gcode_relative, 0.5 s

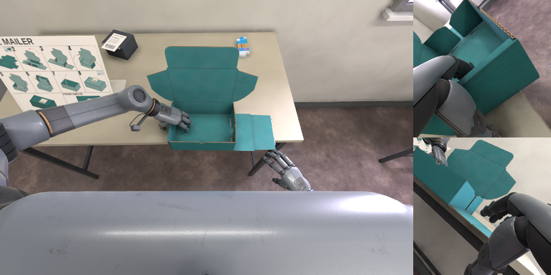R 286 -251 805, 60 37 -71, 60 38 70, 96, tips 16 -13 122, 29 106 124, 6 107 125, -18 107 121. L 457 132 819, 6 1 -100, 1 100 1, 77, tips 17 1 124, 28 -92 125, 6 -94 125, -17 -94 121. Base. Head 0 65. Camera 108 0 1484, 42 0 -91, 0 -100 0

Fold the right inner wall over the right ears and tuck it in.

T1 G91 G1 X-5.5 Y-6.7 Z-8.9 A0.4 B-0.6 C-2.1 S96.0
T2 G91 G1 X0.3 Y0.0 Z-1.0 A-0.2 B0.9 C0.1 S79.0
T2 M100 (index) 0.0 -1.1 0.1
